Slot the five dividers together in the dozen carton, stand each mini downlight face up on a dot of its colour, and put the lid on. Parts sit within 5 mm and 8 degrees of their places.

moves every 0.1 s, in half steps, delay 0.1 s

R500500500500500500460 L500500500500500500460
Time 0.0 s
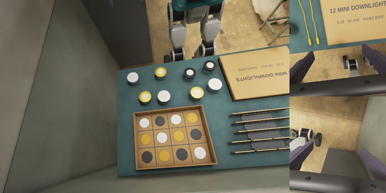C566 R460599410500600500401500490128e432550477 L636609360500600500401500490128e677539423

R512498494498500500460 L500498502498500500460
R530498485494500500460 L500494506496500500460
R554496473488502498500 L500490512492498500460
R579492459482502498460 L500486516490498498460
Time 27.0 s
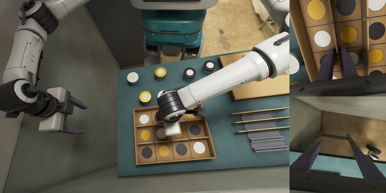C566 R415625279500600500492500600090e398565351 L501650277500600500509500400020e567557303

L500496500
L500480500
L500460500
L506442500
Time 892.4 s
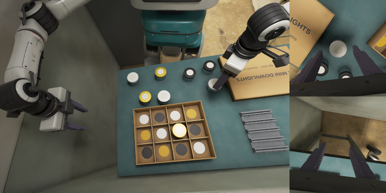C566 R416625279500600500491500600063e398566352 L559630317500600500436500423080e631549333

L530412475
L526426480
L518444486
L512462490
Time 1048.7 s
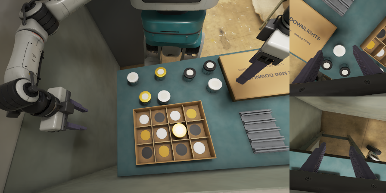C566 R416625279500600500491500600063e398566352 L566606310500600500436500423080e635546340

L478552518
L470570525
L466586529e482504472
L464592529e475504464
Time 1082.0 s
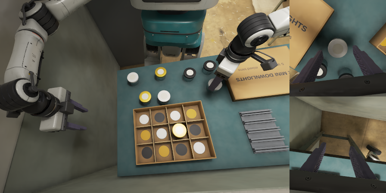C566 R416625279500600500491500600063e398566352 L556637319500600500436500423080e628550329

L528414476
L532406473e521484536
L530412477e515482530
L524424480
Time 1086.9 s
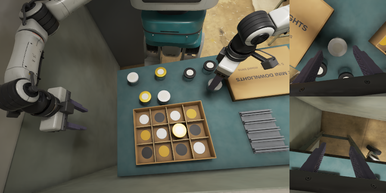C566 R416625279500600500491500600063e398566352 L555638320500600500436500423080e627550328

L500506500
hold
hold
L504484496
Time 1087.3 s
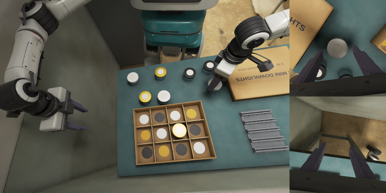C566 R416625279500600500491500600063e398566352 L555641320500600500436500423080e627551327

L510466492
L518446486
L524430480
L530414475e525484538
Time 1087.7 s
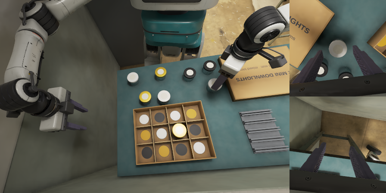C566 R416625279500600500491500600063e398566351 L558632317500600500436500423080e630550331

L532406473e519482534
L530412475e512486526
L526426480e506488518
L518446484
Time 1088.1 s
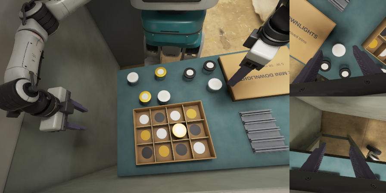C566 R416625279500600500491500600063e398566352 L564613312499600500436499423080e634548339

L512464490
L506482496
hold
hold
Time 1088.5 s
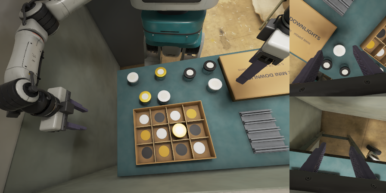C566 R416625279500600500491500600063e398566352 L566606310500600500436500423080e635546341

hold
hold
L494516504
L486532510
L478552518
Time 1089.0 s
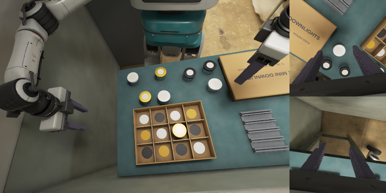C566 R416625279500600500491500600063e398566351 L565608311500600500436500423080e635546340

L470570525
L466586529e479506470
L467592531e475502466
L472586524e477510466
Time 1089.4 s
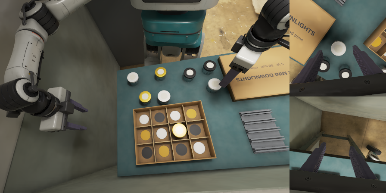C566 R416625279500600500491500600063e398566351 L559624316501600500436500423080e632548335

L478574518
L486556510
L494538504
L498520500
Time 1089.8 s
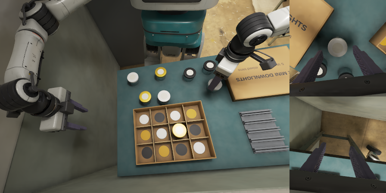C566 R416625279500600500491500600063e398566351 L555639320500600500436500423080e627550328

L500506500
hold
hold
hold
L506484496
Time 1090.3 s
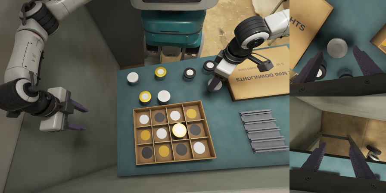C566 R416625279500600500491500600063e398566352 L555641320500600500436500423080e626551327

L512466492
L518448486
L524430480
L528414476e523482538
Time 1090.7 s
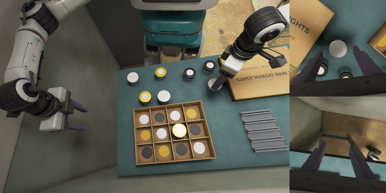C566 R416625279500600500491500600063e398566352 L558632317500600500436500423080e630550331

L532406473e517480534
L530412475
L526426480
L520446484
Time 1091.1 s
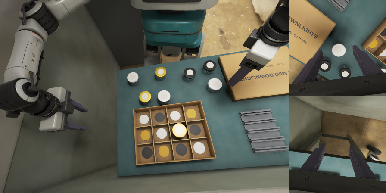C566 R416625279500600500491500600063e398566352 L564613312499600500436499423080e634547339

L512462490
L506482496
hold
hold
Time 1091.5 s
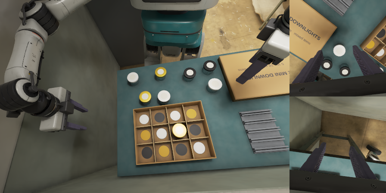C566 R416625279500600500491500600063e398566352 L567606310500600500436500423080e635546340

hold
L500500500
L496508502
L490522506
L482542514
L474562522e488500484
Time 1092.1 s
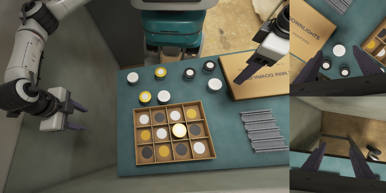C566 R416625279500600500491500600063e398566352 L565609311500600500436500423080e635547340

L468578527
L464588529
L466590527
L474582520
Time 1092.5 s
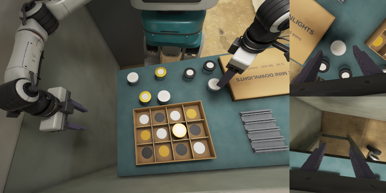C566 R416625279500600500491500600063e398566352 L558627317501600500436500423080e631548334

L484564514e480508474
L492546508
L496528504
hold
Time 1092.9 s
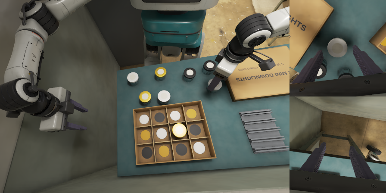C566 R416625279500600500491500600063e398566351 L555640320500600500436500423080e626550328

L500502500
hold
hold
L506486496
L512468490
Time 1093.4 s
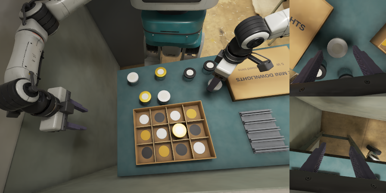C566 R416625279500600500491500600063e398566352 L555641320500600500436500423080e626550327

L518446484
L524428480
L528414476
L532406473
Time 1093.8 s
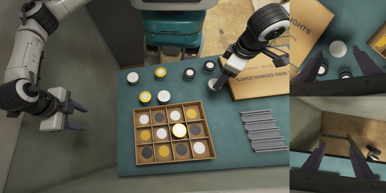C566 R416625279500600500491500600063e398566352 L559630317500600500436500423080e631549333

L530412475e512482528
L524424480
L518444486
L514464490
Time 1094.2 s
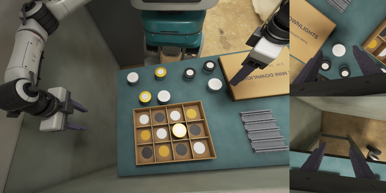C566 R416625279500600500491500600063e398566352 L565611312499600500436499423080e635547340

L508482494
hold
hold
hold
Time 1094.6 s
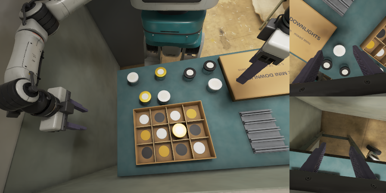C566 R416625279500600500491500600063e398566352 L567606310500600500436500423080e635546341

hold
L492516506
L486534512
L478554518
L470570525
